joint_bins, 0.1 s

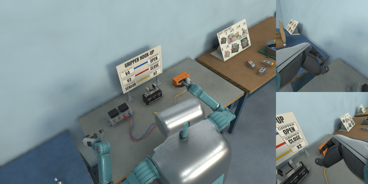R joints 19 45 4 133 18 -85 105, 520 -370 231, 74 35 -57, 42 -91 0, 15, tips 15 26 124, 15 68 126, 6 43 74. L joints 18 43 6 133 17 -84 102, 522 373 229, 74 -35 -57, -43 -90 0, 15, tips 15 -26 124, 15 -68 125, 6 -43 74. Torso joints 318. Base. Camera -296 355 1301, 63 -29 -72, -54 -83 -14

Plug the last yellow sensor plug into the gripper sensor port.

127 128 129 128 129 129 128 39 128 128 128 128 128 128 128 128 128 129 128 127 129 127 127 128 41 128 128 128 128 128 128 128 128 128 128 128 126 128
